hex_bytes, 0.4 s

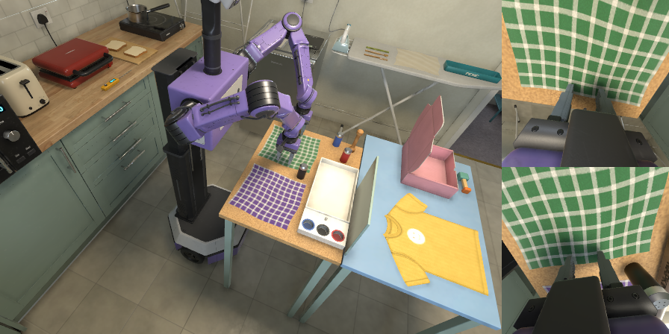R 225 897 866, 0 100 0, 93 0 -38, 44. L 306 898 1070, 0 100 0, -93 0 37, 44. Base. Camera 923, 6 74 67, 100 -8 0

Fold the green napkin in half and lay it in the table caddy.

7F57E88AF80080080087D8087E489E80080080087A800800800
